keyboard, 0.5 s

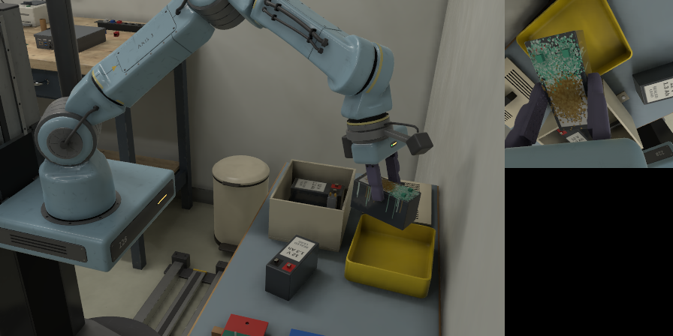R 204 403 687, 23 95 -21, -67 0 -74, 42. Camera 544, 1 47 88, 100 -1 0

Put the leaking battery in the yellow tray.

> d18 f35 s12 e4 x10
